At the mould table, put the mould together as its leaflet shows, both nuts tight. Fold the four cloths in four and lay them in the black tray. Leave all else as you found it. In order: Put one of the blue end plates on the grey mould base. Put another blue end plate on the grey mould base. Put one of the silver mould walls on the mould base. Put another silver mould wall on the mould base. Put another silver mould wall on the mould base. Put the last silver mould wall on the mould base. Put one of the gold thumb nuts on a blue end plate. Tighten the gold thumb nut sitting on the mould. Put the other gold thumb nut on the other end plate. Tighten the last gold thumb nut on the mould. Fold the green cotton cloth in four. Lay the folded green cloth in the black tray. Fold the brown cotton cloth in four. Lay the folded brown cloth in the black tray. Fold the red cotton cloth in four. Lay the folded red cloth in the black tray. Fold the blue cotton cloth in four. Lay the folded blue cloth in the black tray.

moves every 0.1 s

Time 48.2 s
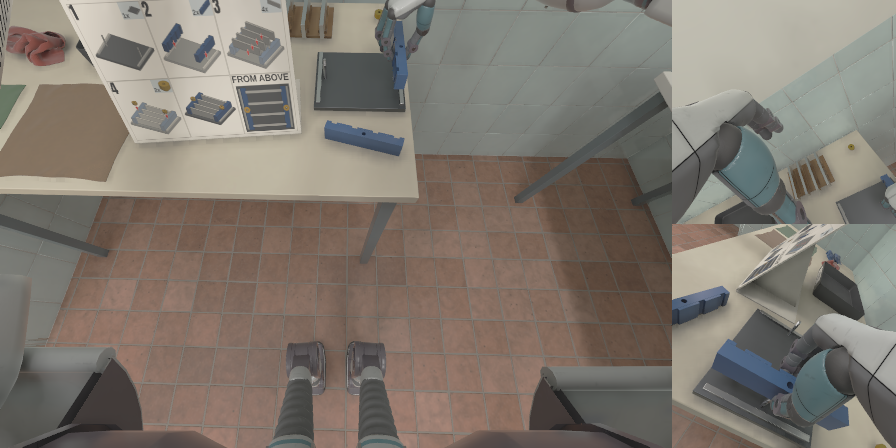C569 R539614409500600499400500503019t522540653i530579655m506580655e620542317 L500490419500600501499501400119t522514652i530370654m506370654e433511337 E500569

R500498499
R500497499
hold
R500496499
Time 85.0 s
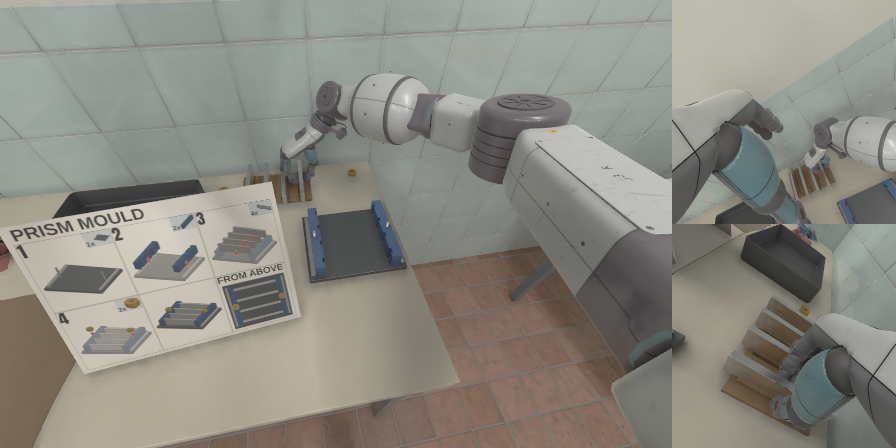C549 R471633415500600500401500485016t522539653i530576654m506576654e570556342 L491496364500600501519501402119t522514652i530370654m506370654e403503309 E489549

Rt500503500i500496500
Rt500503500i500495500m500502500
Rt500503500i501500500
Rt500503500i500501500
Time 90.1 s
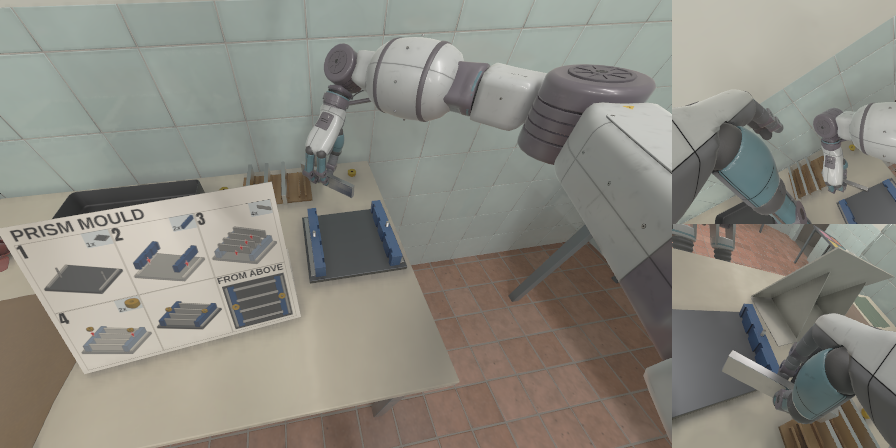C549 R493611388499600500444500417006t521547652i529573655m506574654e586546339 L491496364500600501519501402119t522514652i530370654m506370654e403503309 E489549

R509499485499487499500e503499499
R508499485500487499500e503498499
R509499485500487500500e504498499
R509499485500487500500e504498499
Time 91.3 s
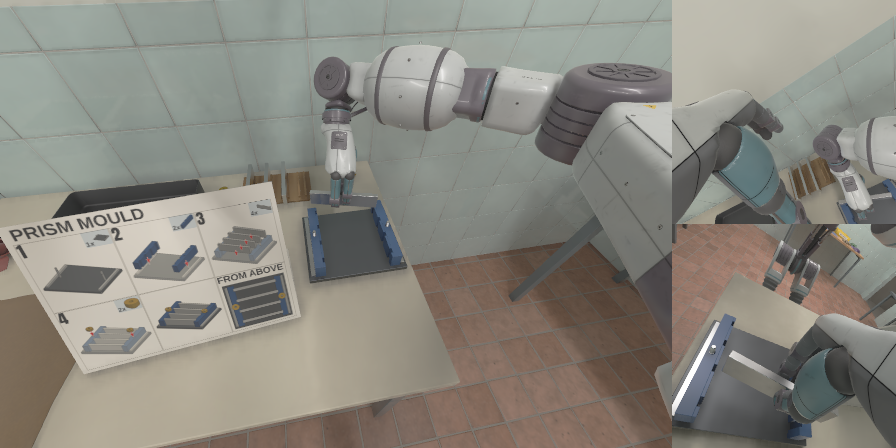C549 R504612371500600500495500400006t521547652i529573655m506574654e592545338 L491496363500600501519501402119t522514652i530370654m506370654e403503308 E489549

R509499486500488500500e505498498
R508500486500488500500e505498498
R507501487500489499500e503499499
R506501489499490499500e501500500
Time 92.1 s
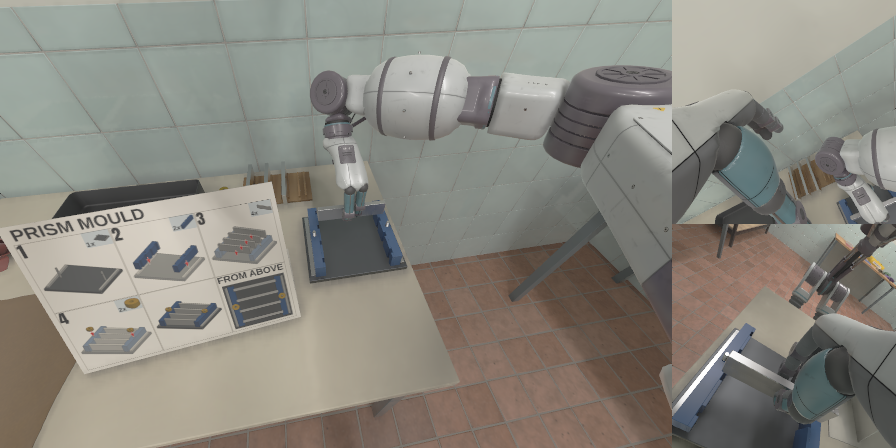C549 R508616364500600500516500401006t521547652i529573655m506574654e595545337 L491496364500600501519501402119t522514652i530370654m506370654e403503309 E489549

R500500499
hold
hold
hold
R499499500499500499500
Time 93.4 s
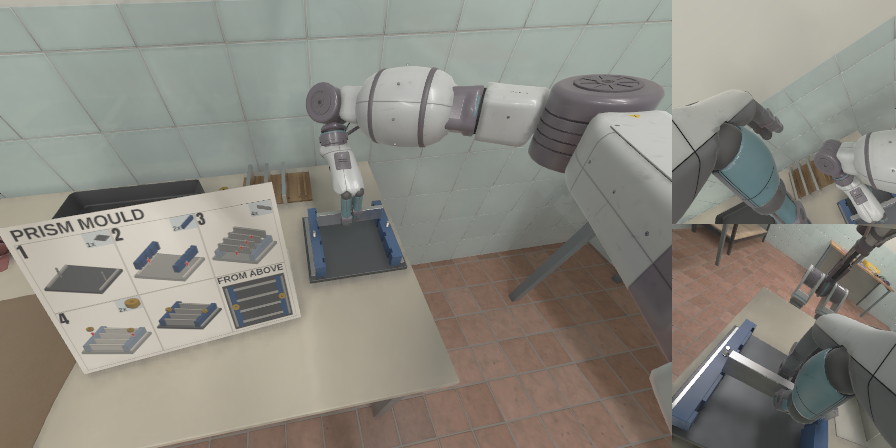C549 R507620364503600496516496401006t521547652i529573655m506574654e591548338 L491496364500600501519501402119t522514652i530370654m506370654e403503308 E489549

R499501500
hold
hold
hold
R500497499499502502500
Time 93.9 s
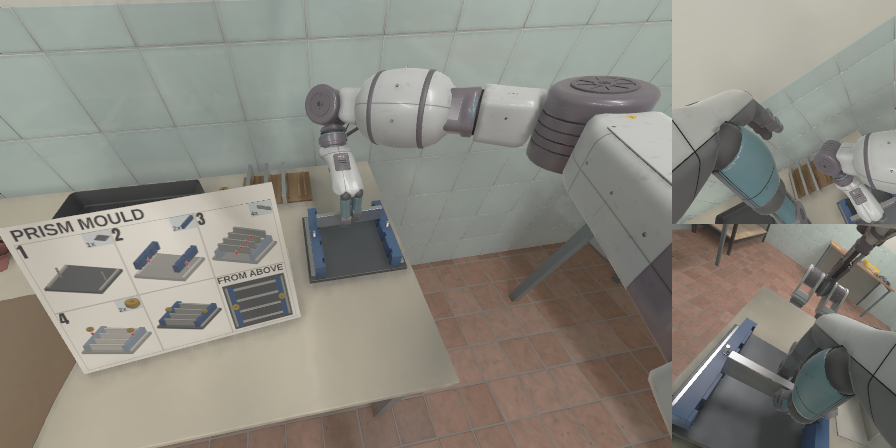C549 R507621364503600496516496401006t521546652i530572654m506574654e590549338 L491496364500600501519501402119t522514652i530370654m506370654e403503308 E489549

R501497499498502503500
R501497500498502503500
R501498500
R501500500499500501500
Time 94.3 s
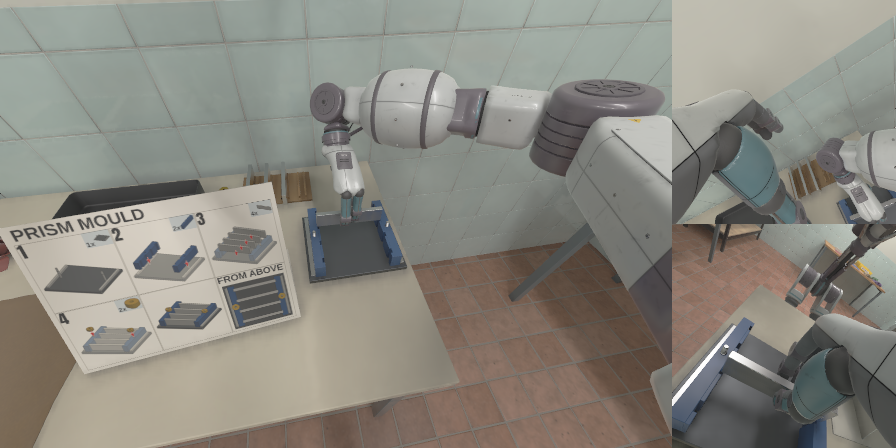C549 R507621364500600494514494401006t521546652i530572654m506574654e592550337 L491496364500600501519501402119t522514652i530370654m506370654e403503308 E489549

R501503499500500501500
R500502500500500501500
hold
R501497500
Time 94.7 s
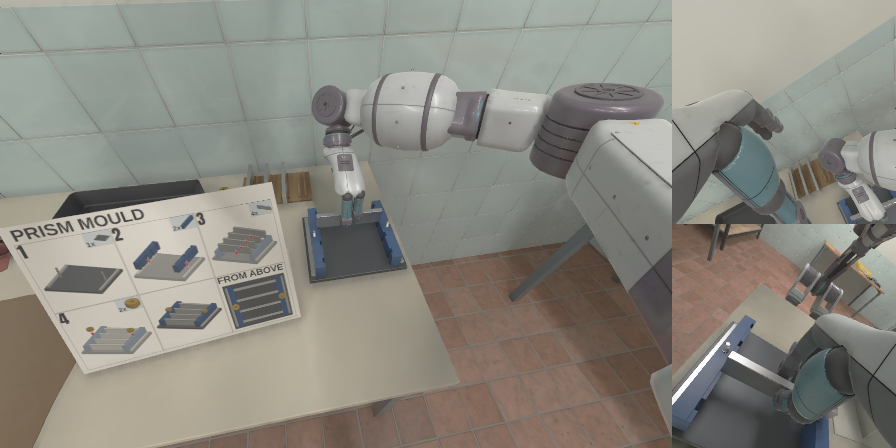C549 R507622364499600494514494401006t521546652i530572654m506574654e592551337 L491496364500600501519501402119t522514652i530370654m506370654e403503308 E489549

R503498500e502496500
Re502496500
hold
hold
hold
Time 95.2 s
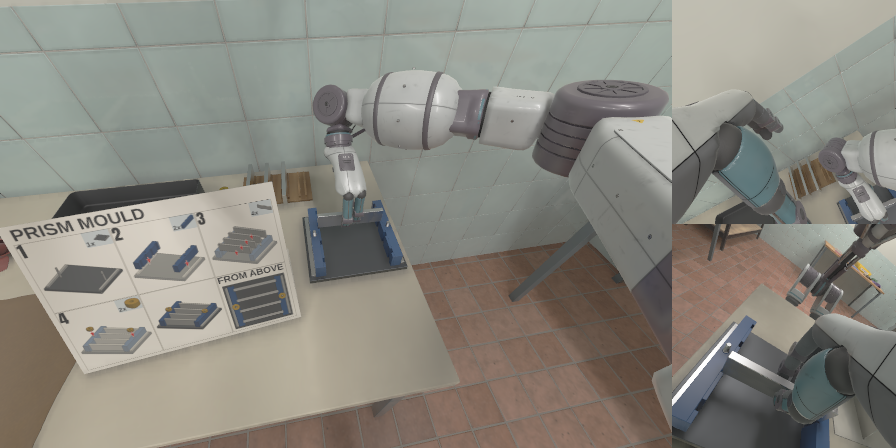C549 R508622364498600494514494401006t521546652i530572654m506574654e593550337 L491496364500600501519501402119t522514652i530370654m506370654e404503308 E489549

R500499500500500499500
R500501499500500498500
R499503499501500497500
R499503500501500496500
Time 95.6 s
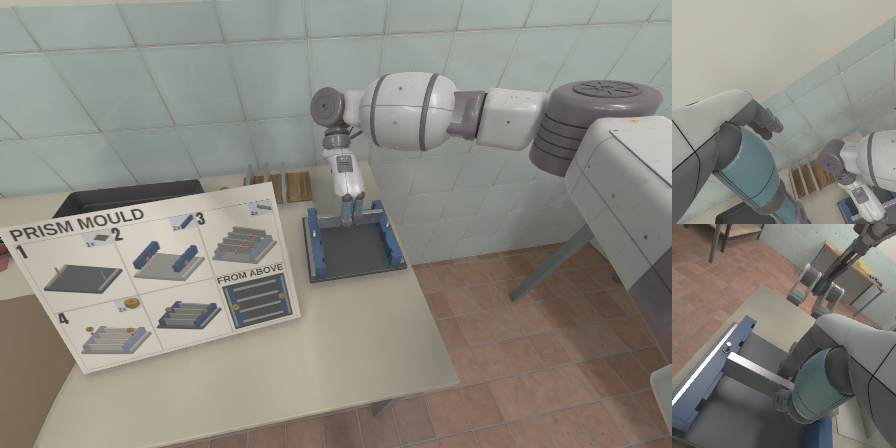C549 R507623364501600494514494401006t521546652i530572654m506574654e591550337 L491496364500600501519501402119t522514652i530370654m506370654e403503308 E489549

hold
R500499500
hold
hold
R500501499
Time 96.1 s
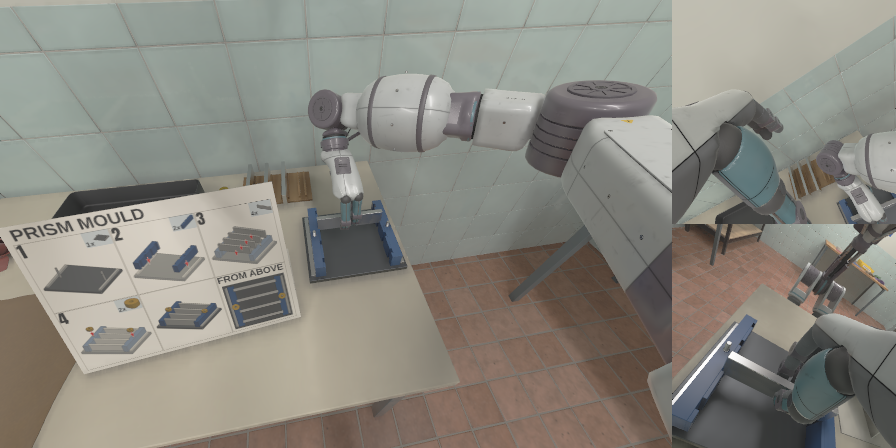C549 R507624364503600494514494401006t521546652i530572654m506574654e590550338 L491496364500600501519501402119t522514652i530370654m506370654e403503308 E489549

R499504499501499500500
R499506499
R499506499
R499507499
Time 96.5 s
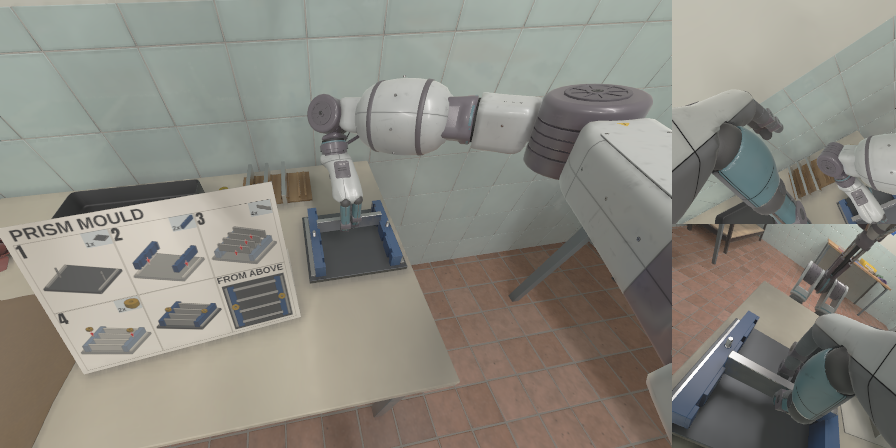C549 R507627364503600495514495401006t522546652i530572654m506574654e590551338 L491496364500600501519501402119t522514652i530370654m506370654e403503308 E489549

R499507499
R499506499e497501501
R499505500e498500500
R500504500e499500500
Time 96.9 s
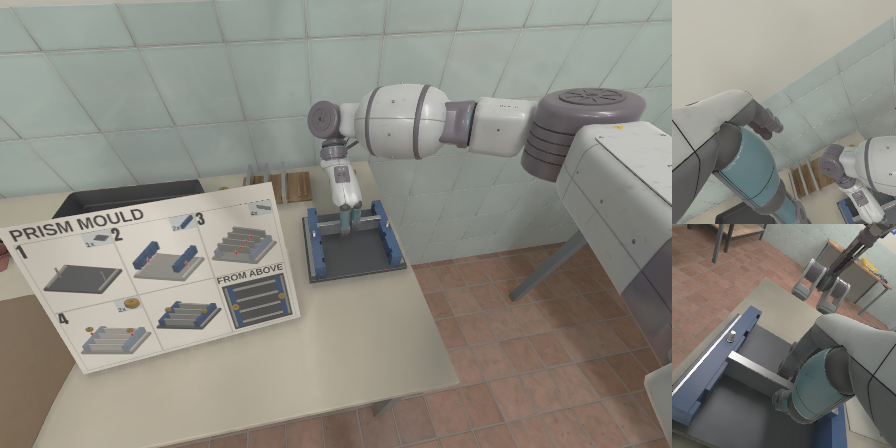C549 R507630364503600495514495401006t522546652i530572654m506574654e589553338 L491496364500600501519501402119t522514652i530370654m506370654e403503308 E489549

R501504499t505523491m500493496e500502500
R501503499e500501500
R500501500
hold
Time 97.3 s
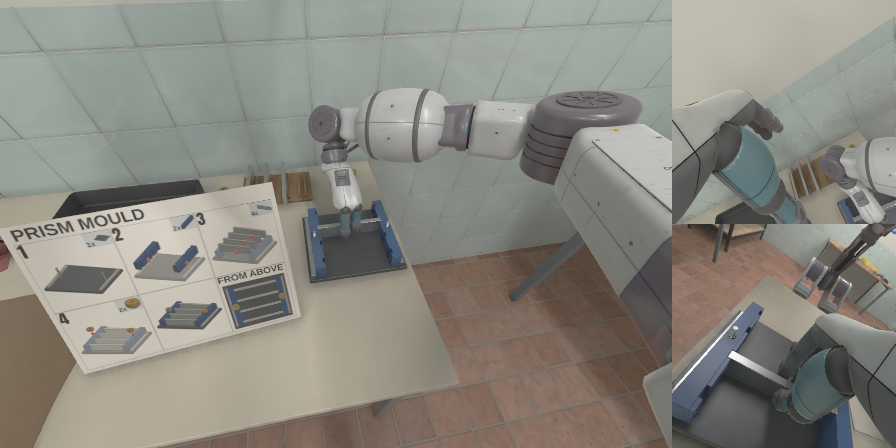C549 R507632364503600495514495401006t522546652i530572654m505574653e589554338 L491496364500600501519501402119t522514652i530370654m506370654e403503308 E489549

hold
hold
hold
R501500499t502512496i499492497m500496498
Rt500499500i500499500m500499500
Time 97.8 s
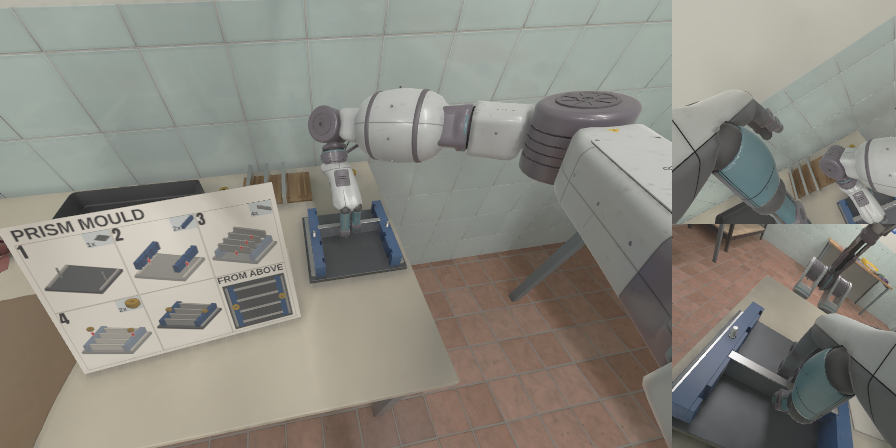C549 R507632364503600495515495401007t522546652i530573654m505574653e589554338 L491496364500600501519501402119t522514652i530370654m506370654e403503309 E489549

Ri500501500m500501500
R500500500
Rt501500500i500501500m500501500
Ri500501500m500502500
Rt501495500i500505500m500505500
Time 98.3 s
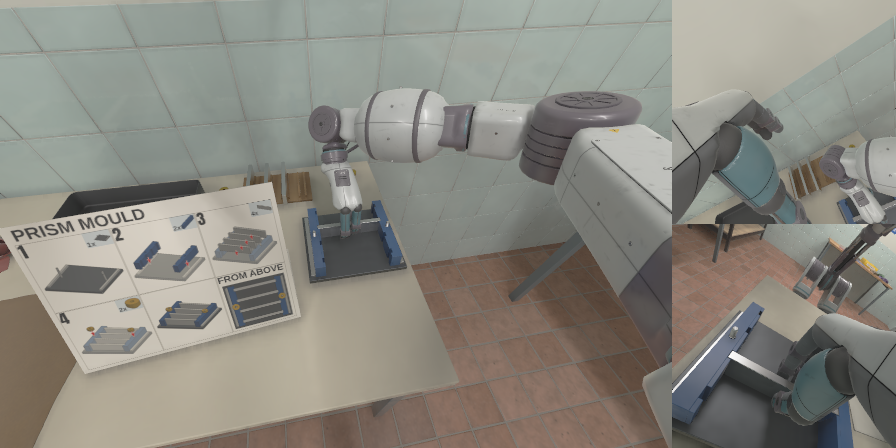C549 R507632364503600495514495401011t522544653i530575655m505576653e589554338 L491496364500600501519501402119t522514652i530370654m506370654e403503309 E489549

Rt500492500i500506500m500506501
Rt500492500
Rt499496501i500502500m501502501
Rm501499500
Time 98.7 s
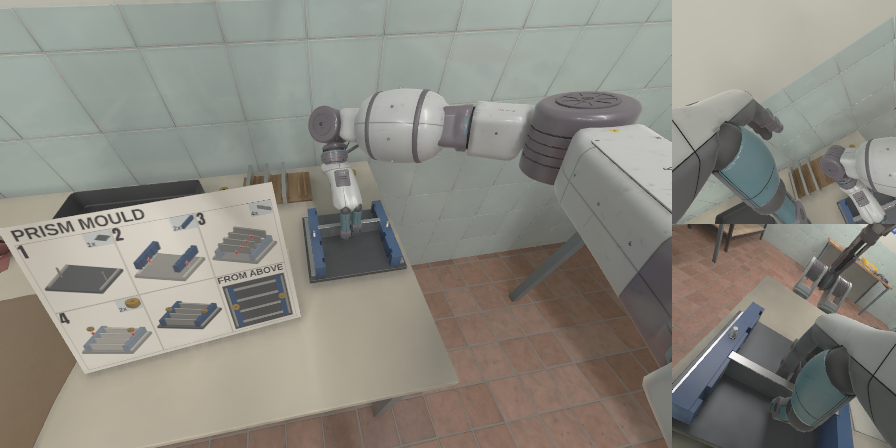C549 R507632364503600495514495401025t522536653i530580655m506581654e589554338 L491496364500600501519501402119t522514652i530370654m506370654e403503309 E489549

hold
Rm500499500
R500500500
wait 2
R500491500
R500481500
R499470501
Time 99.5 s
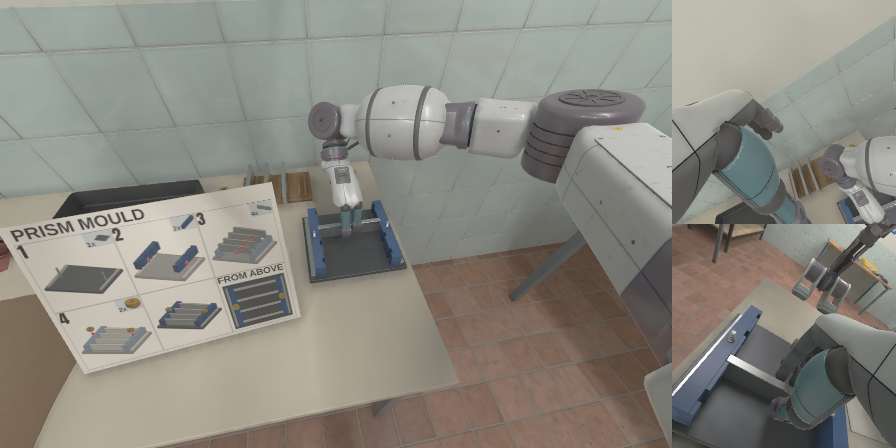C549 R507629364503600495514495401024t521536654i530580655m506580654e590552338 L491496364500600501519501402119t522514652i530370654m506370654e403503309 E489549

R499467501500501500500e503483501
R495470505501505499500e500484502
R492478510501510499500e497489502
R487490515500514500500e494497502
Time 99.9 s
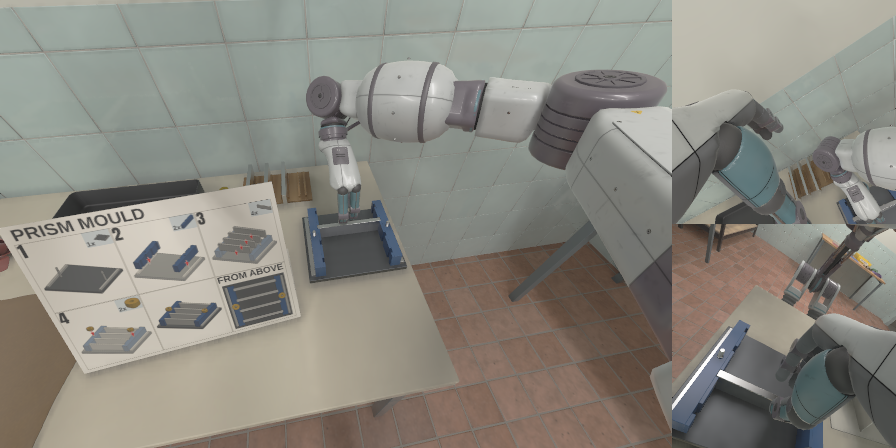C549 R505617366503600496508496400024t521536654i530580655m506580654e590547338 L491496364500600501519501402119t522514652i530370654m506370654e403503309 E489549

R485495519501516501500
R484499518501517501500
R484498518501517500500
R484497519501517500500
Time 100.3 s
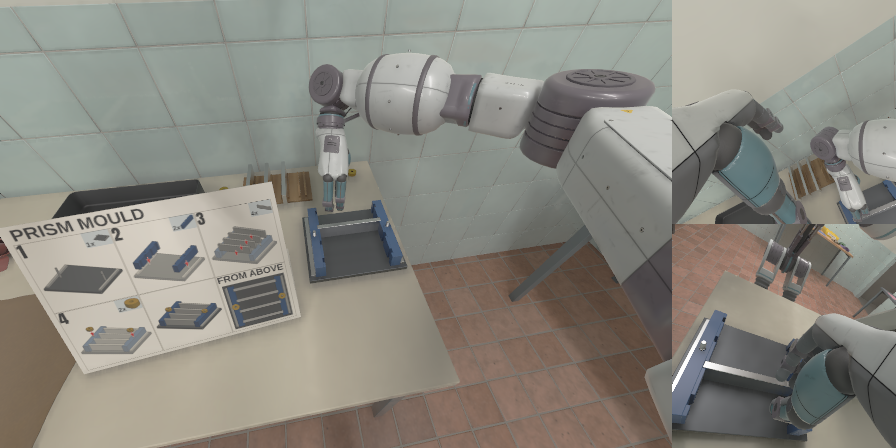C549 R499616373502600496485497401024t521536654i530580655m506580654e587547339 L491496364500600501519501402119t522514652i530370654m506370654e403503308 E489549

R484498519502518501500e494499502
R484498519502518501500
R484499518502517501500
R484498518502517501500
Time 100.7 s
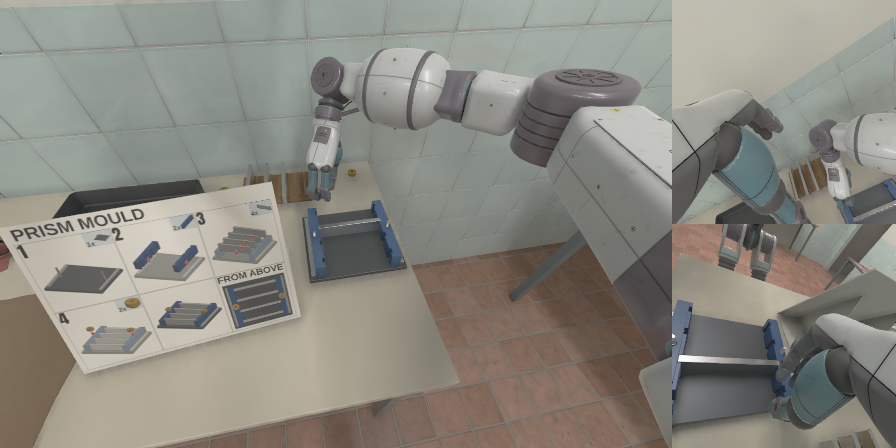C549 R493615380501600497462498408024t521536654i530580655m506580654e583547340 L491496364500600501519501402119t522514652i530370654m506370654e403503309 E489549

R484498519502517501500
R484498519502518501500e495498502
R483499519502518501500
R481501519502517501500
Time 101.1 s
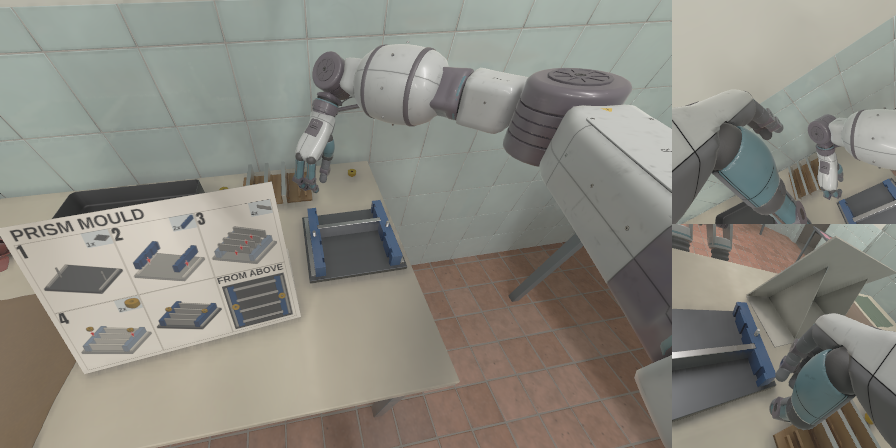C549 R486614388500600499440499420024t521536654i530580655m506580654e581547341 L491496364500600501519501402119t522514652i530370654m506370654e403503309 E489549

R480502519501517501500
R479504520501517500500
R478504520501518500500e488500502
R477505520501518500500e488499502
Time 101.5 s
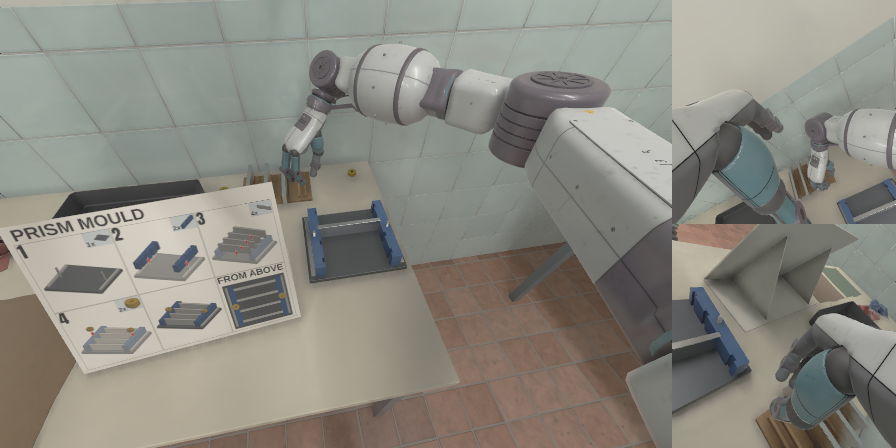C549 R478615396500600499423500436024t521536654i530580655m506580654e575548342 L491496364500600501519501402119t522514652i530370654m506370654e403503309 E489549

R478504520501518501500e488500502
R478505519501517501500e488502502
R479503520501517500500
R478505519501517500500
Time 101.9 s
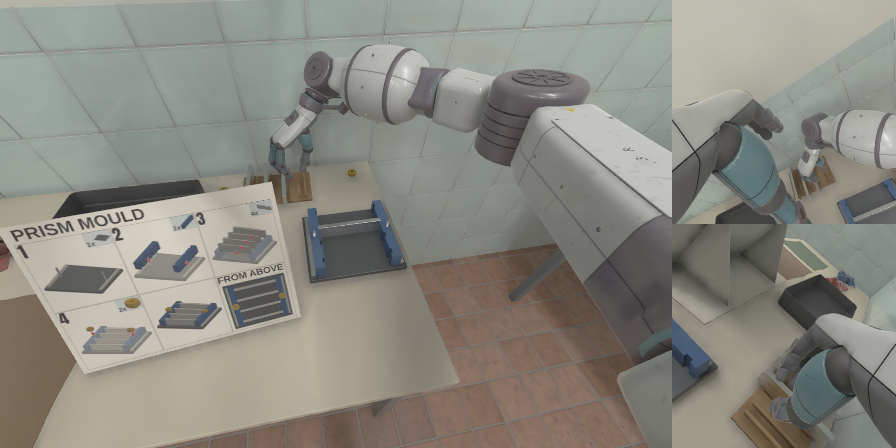C549 R469616404500600499410500457024t521536654i530580655m506580654e569548343 L491496364500600501519501402119t522514652i530370654m506370654e403503309 E489549

R478504520501517500500
R480504518501517500500
R482505516502515500500
R487508513502511501500
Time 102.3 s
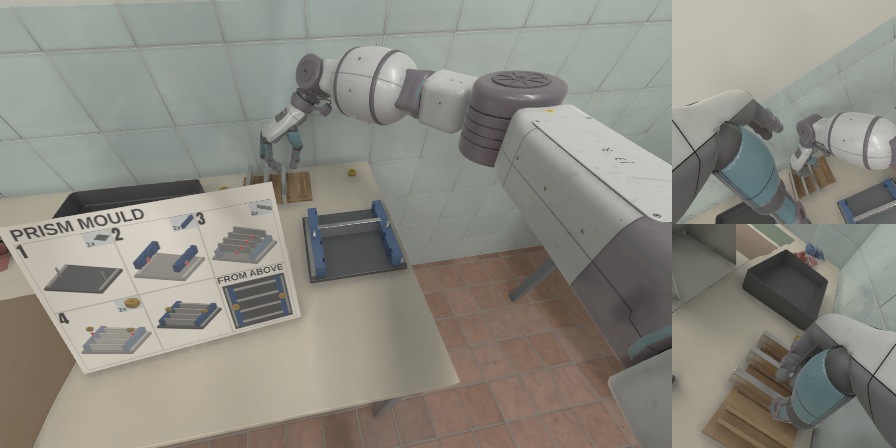C549 R461618411501600499402500479024t521536654i530580655m506580654e564549343 L491496364500600501519501402119t522514652i530370654m506370654e404503309 E489549

R490511508501507501500e493502500
R495515504501504500500
R498514502501502500500
R500510500
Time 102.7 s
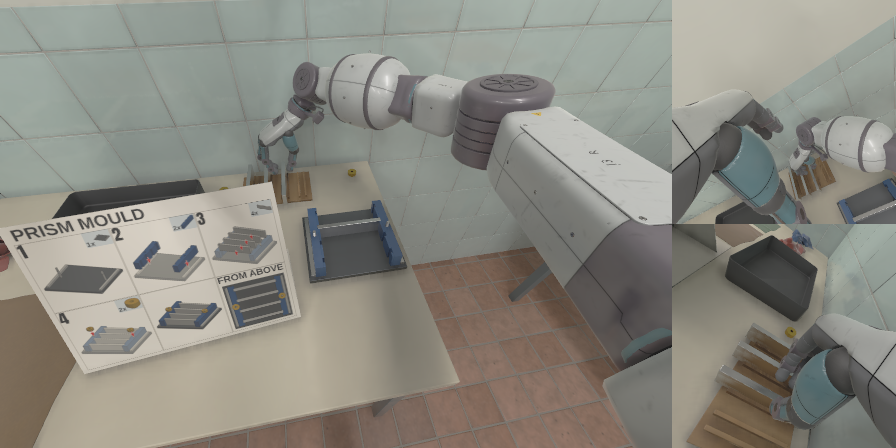C549 R458623414500600500401500486024t521536654i530580655m506580654e561551343 L491496364500600501519501402119t522514652i530370654m506370654e404503309 E489549

hold
R500499500
hold
hold
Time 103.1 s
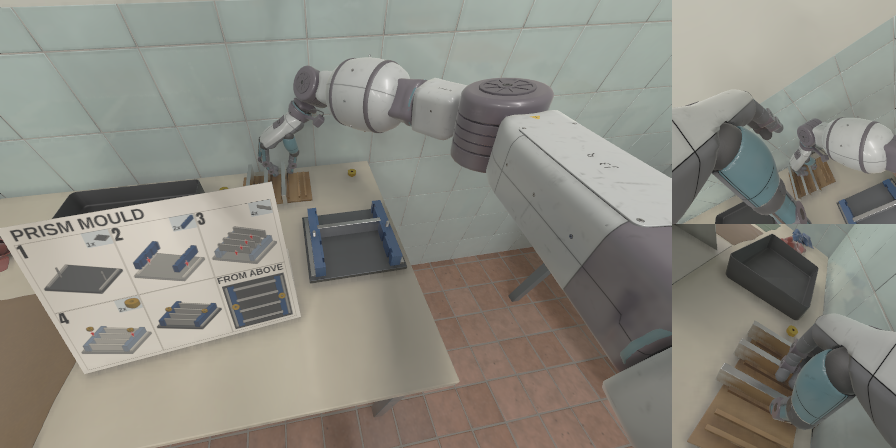C549 R458624414500600500401500486024t521536654i530580655m506580654e561551343 L491496364500600501519501402119t522514652i530370654m506370654e403503309 E489549

R500504500
R501509500
R501514500
R500515499
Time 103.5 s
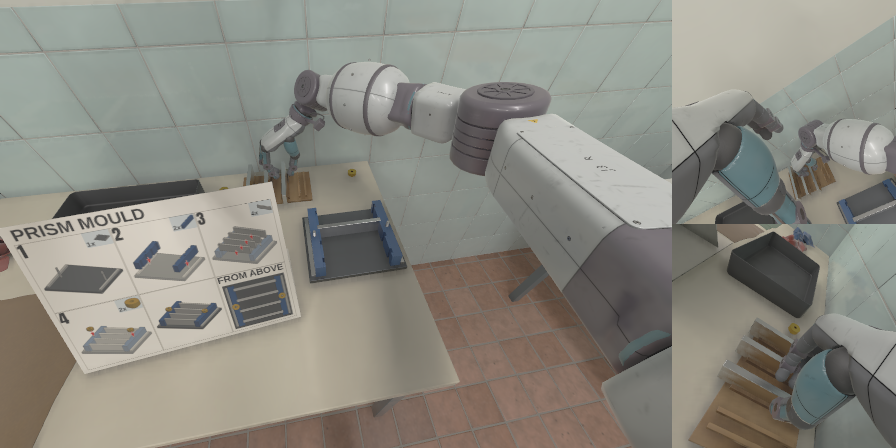C549 R458627414500600500401500486024t521536654i530580655m506580654e561553343 L491496364500600501519501402119t522514652i530370654m506370654e403503309 E489549

R500515499
R500513499
R500510499
R500508499
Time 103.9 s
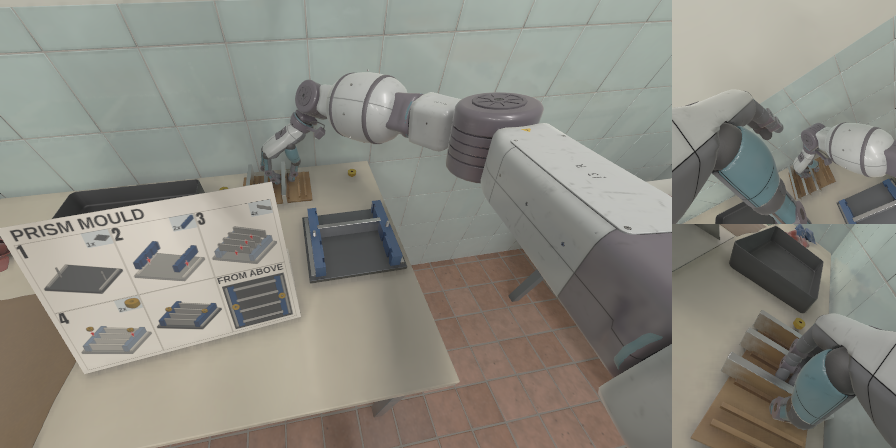C549 R458632413500600500401500486024t521536654i530580655m506580654e560556342 L491496364500600501519501402119t522514652i530370654m506370654e403503309 E489549

R500505499
hold
hold
hold
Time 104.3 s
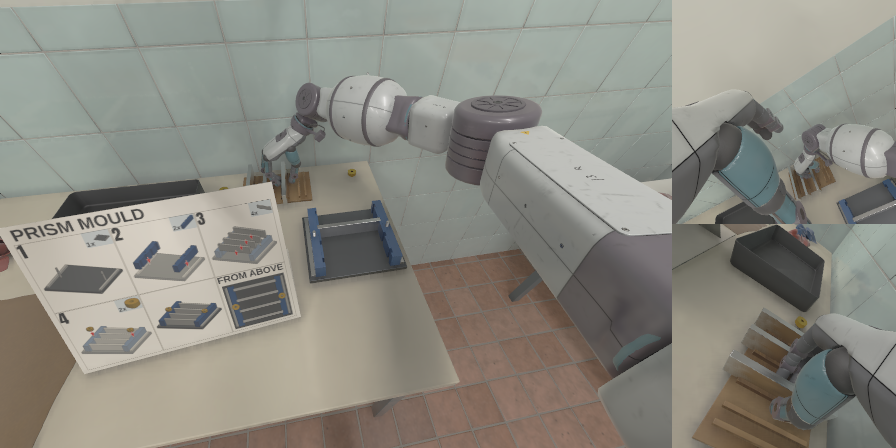C549 R458633413500600500401500486024t521536654i530580655m506580654e561557342 L491496364500600501519501402119t522514652i530370654m506370654e403503309 E489549

Rm500501501
Rt500504499i500498500m500499500
Rt500507499i500495500m500495500
Rt500506500
Rt500504500i500495500m500495500
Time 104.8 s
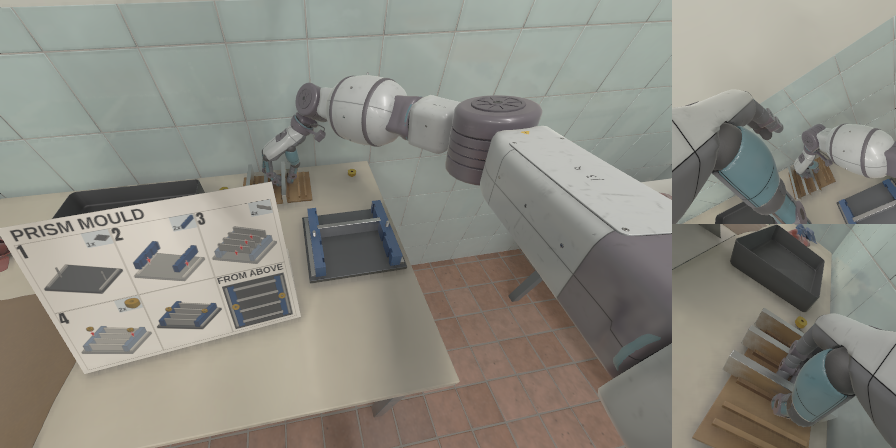C549 R458633413500600500401500486014t521542653i530576655m506576654e560557342 L491496364500600501519501402119t522514652i530370654m506370654e403503309 E489549

Rt500503500i500495500m500499500
Rt500504500i500495500m500501500
Rt500504500i500499500m500501500
Rt500501500i500498499m500499500
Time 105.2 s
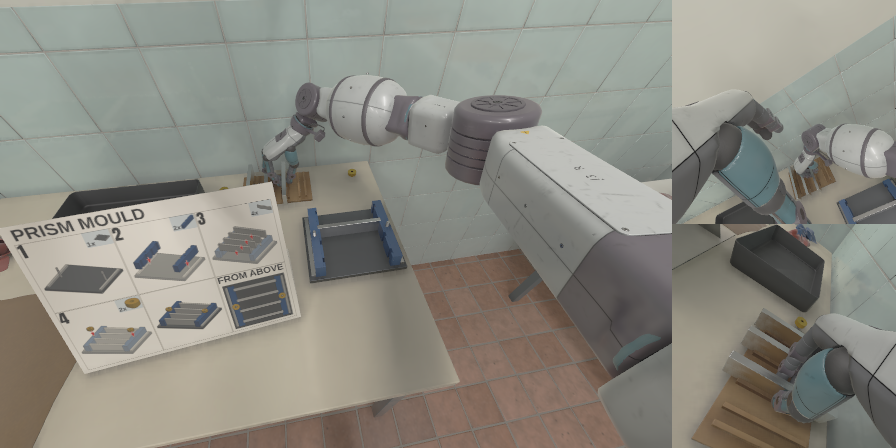C549 R458633413500600500401500486010t521544654i530574655m506575654e560557342 L491496364500600501519501402119t522514652i530370654m506370654e403503309 E489549

Rt501510497i499491497m500495499
Rt502519492i499484494m500492497
Rt503525489i499480492m500491496
Rt503524490
Rt503524491m501492497
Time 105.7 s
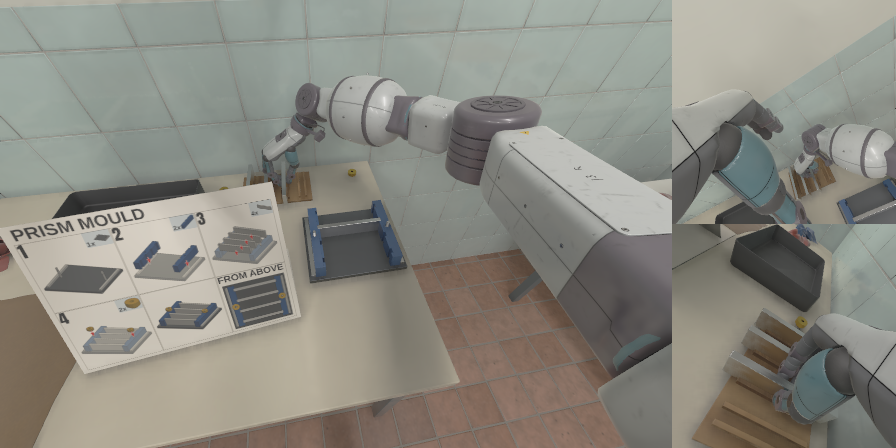C549 R458633413500600500401500486006t521546652i529572654m506573654e560557342 L491496364500600501519501402119t522514652i530370654m506370654e403503309 E489549

hold
hold
R500494500e500493501
R500488500
R500479501
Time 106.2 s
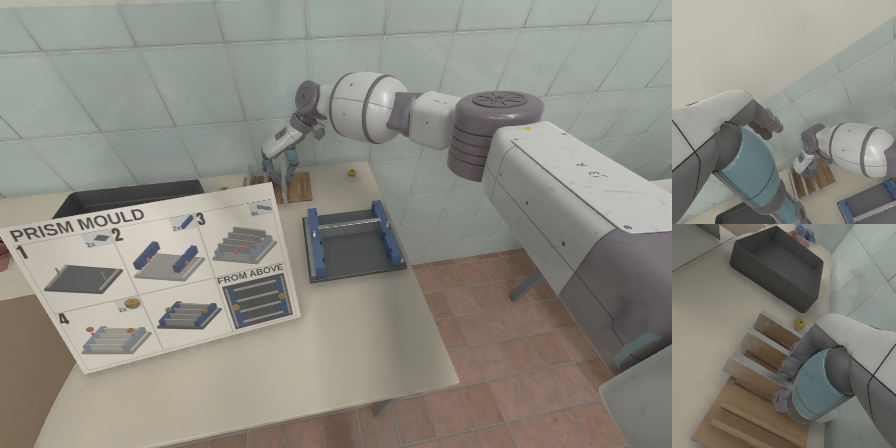C549 R458631413500600500401500486006t521546653i529572654m506573654e561556342 L491496364500600501519501402119t522514652i530370654m506370654e403503308 E489549

R500474500
R500468500
R500467499e505482502
R502470498e506483502
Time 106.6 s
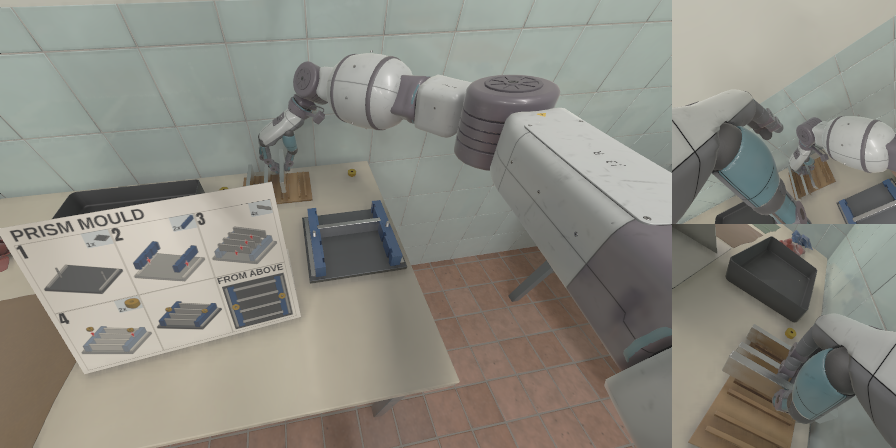C549 R458620413500600500401500486006t521546653i529572654m506573654e563550343 L491496364500600501519501402119t522514652i530370654m506370654e403503308 E489549

R504475495500499500500e508485502
R507482492500495500500e509491500
R510487488500490500500e508496500
R513491486499488500500e509499499
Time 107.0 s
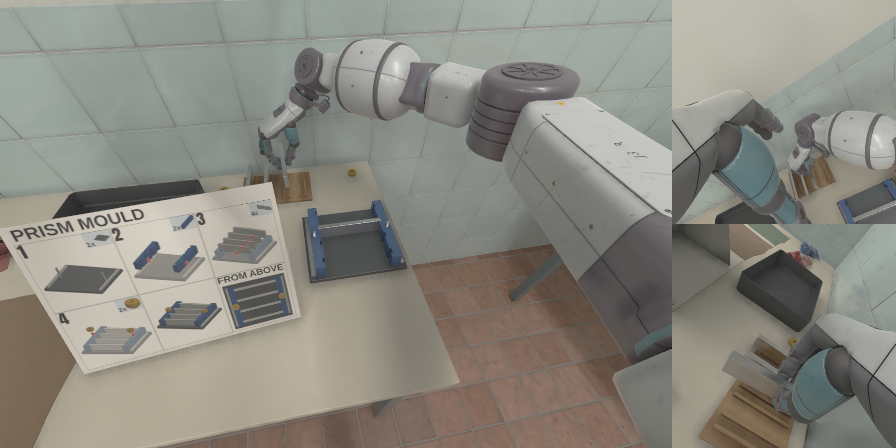C549 R461614410500600501403500477006t521546653i529572654m506573654e566546343 L491496364500600501519501402119t522514652i530370654m506370654e403503308 E489549

R515494484499487500500e512500498
R516496482499487500500e512500499
R516497482499487500500e513500498
R516496483499488500500e512499498
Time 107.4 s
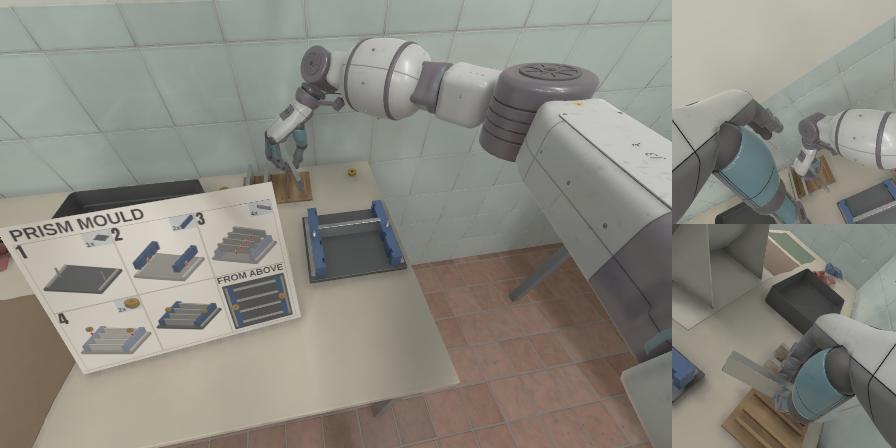C549 R468613403500600500408500460006t521546653i529572654m506573654e572546342 L491496363500600501519501402119t522514652i530370654m506370654e403503308 E489549

R516496483499487500500e511499498
R516496482500487500500e512499498
R516497482500487500500e512500498
R515496482499488500500e511499498
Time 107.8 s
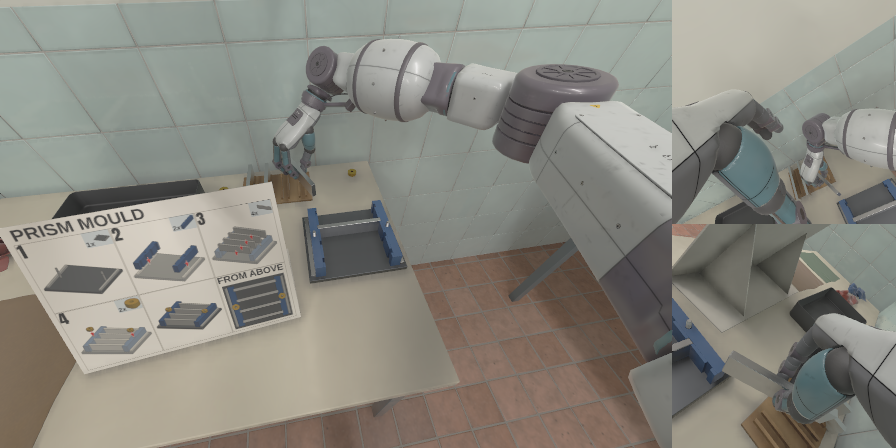C549 R474612396499600501417500445006t521546653i529572654m506573654e577546341 L491496364500600501519501402119t522514652i530370654m506370654e403503308 E489549

R516496483499488499500e510498498
R515496483499487499500e508498498
R516496483500487500500e510499498
R516496483499487500500e509499498
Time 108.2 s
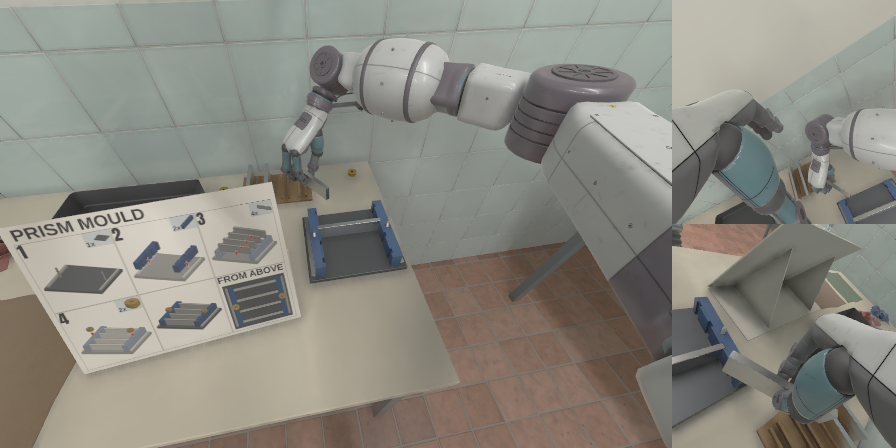C549 R480611389499600501427500431006t521546653i529572654m506573654e582546340 L491496364500600501519501402119t522514652i530370654m506370654e404503308 E489549

R516497482499488499500e509499498
R515497483499488499500e508498498
R515497483500487500500e509498498
R515497483499487500500e510498497
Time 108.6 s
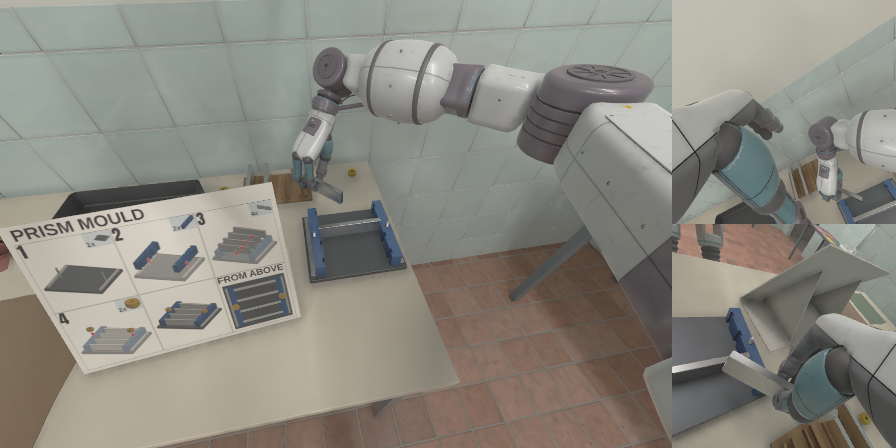C549 R487611383499600501441500419006t521546653i529572654m506573654e586546339 L491496364500600501519501402119t522514652i530370654m506370654e403503308 E489549

R513498482499487500500e507499498
R513499482499488499500e507499498
R513499482499488499500e507499498
R513499483499488500500e506500499
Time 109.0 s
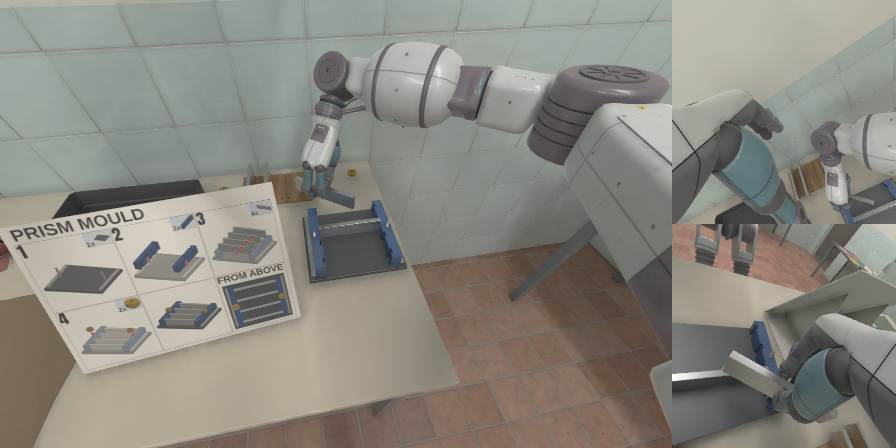C549 R492611375500600500455500411006t521546653i529572654m506573654e589545338 L491496364500600501519501402119t522514652i530370654m506370654e403503308 E489549

R512499483499487500500e506499498
R512499483499487500500e506499498
R513500482499487499500e506499498
R513500482499488499500i500482493m500491496e506499498
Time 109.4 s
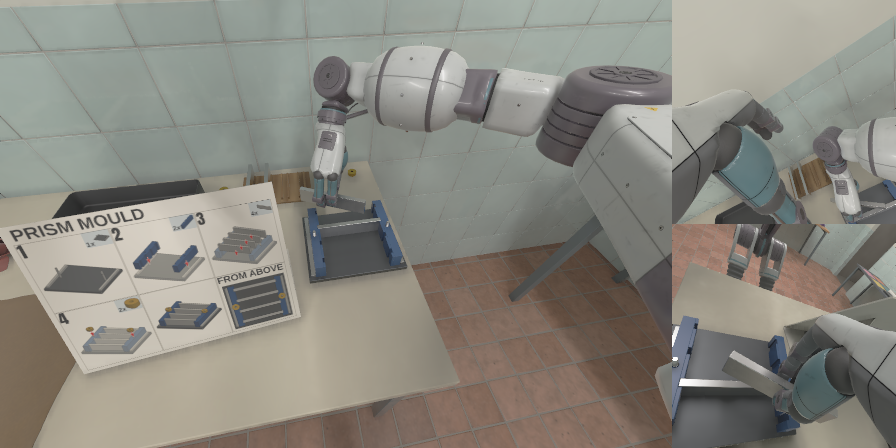C549 R497612369500600499472499404006t521546653i529572654m506573654e592545337 L491496364500600501519501402119t522514652i530370654m506370654e403503308 E489549

R512499482499488500500e506499498
R512499483499488500500e506499498
R513500482499487500500e506499498
R513499483499487499500e506499498
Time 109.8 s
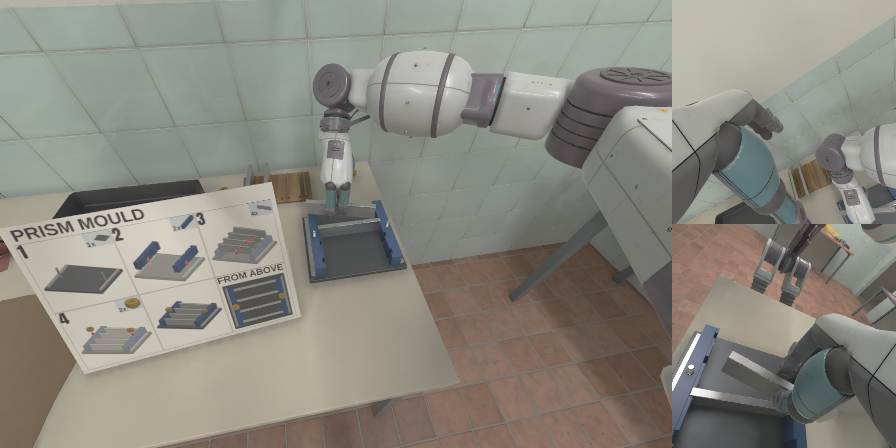C549 R502613362500600499489499401006t522546653i530572654m506573654e596546336 L491496364500600501519501402119t522514652i530370654m506370654e403503309 E489549

R513498483499488499500e506498498
R512499482498488500500e506499498
R512499483499488500500e506499498
R511501485499488500500e505500498
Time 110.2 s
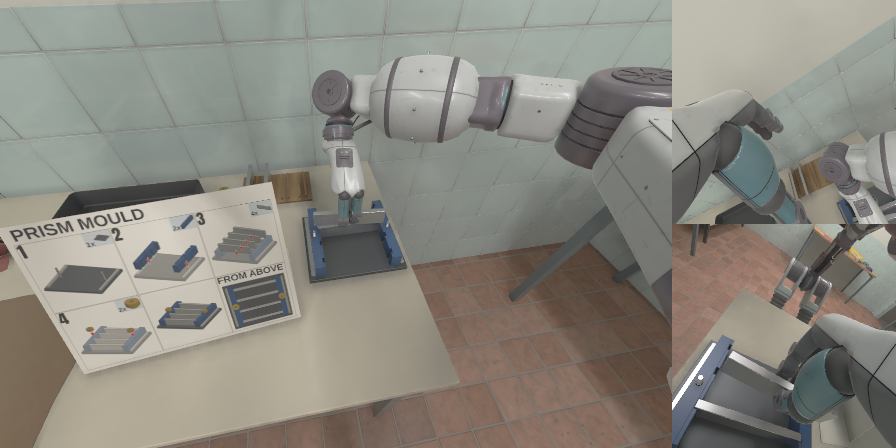C549 R507613355500600498506498400006t522546653i530572654m506573654e599545335 L491496364500600501519501402119t522514652i530370654m506370654e403503308 E489549

R509503487499490499500e503501499
R507504490499493499500e502501499
R505506493500496500500e502503499
R502506496500498500500e501502499
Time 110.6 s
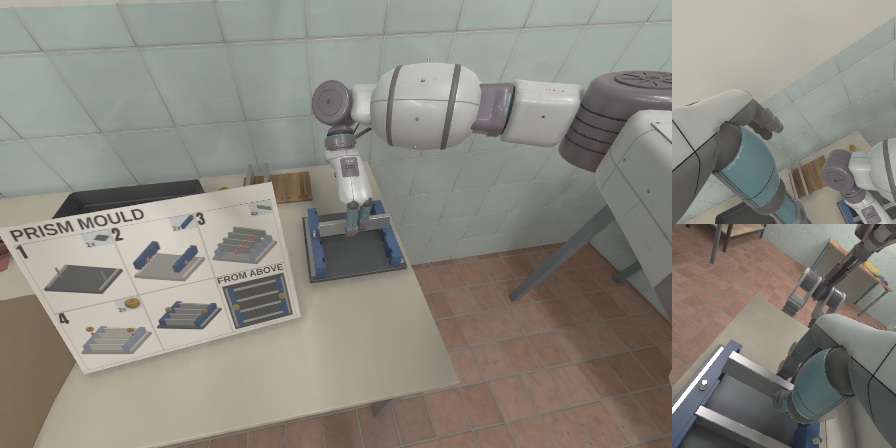C549 R510616351501600497515497401006t522546653i530572654m506573654e600546334 L491496364500600501519501402119t522514652i530370654m506370654e403503308 E489549

R501507498e499503500
R500504500e498502501
Re500501500
hold
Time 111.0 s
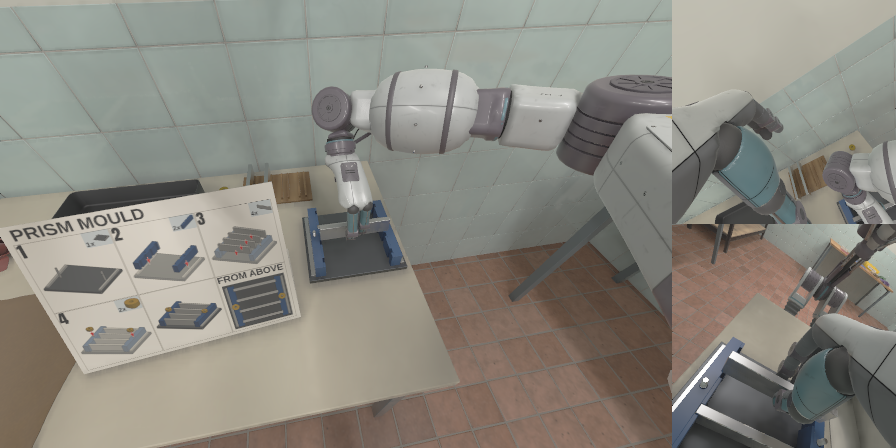C549 R510618351501600497515497401006t522546653i530572654m506573654e600547334 L491496364500600501519501402119t522514652i530370654m506370654e403503308 E489549

hold
hold
hold
R500499500
R499501500500500501500
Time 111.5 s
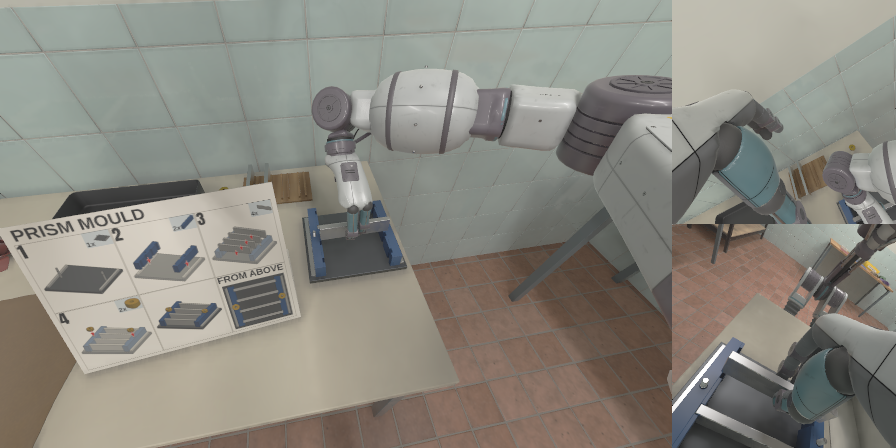C549 R510618351501600497515497401006t522546653i530572654m506573654e600547334 L491496364500600501519501402119t522514652i530370654m506370654e403503309 E489549

R499503499500501501500
R500503499500501502500
R500503499
R500502499
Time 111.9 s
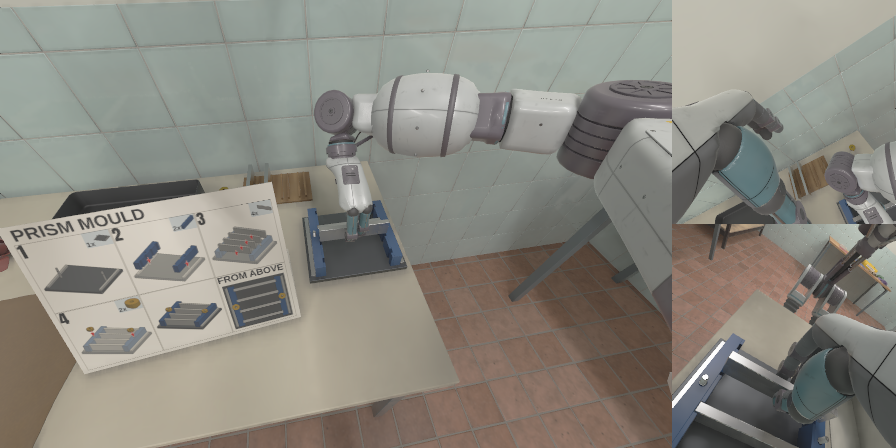C549 R510620351499600497514497401006t522546653i530572654m506573654e601549334 L491496364500600501519501402119t522514652i530370654m506370654e403503309 E489549

R500501499500500501500
R500500499
R500499500
hold
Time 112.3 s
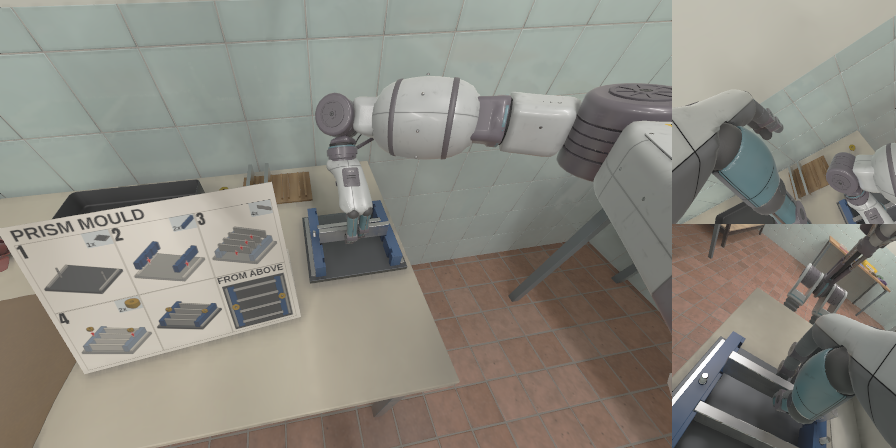C549 R509621351498600497514497401006t522546653i530572654m506573654e601550334 L491496364500600501519501402119t522514652i530370654m506370654e403503309 E489549

R500498500
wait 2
R500498500500501501500
hold
R500499499500500502500
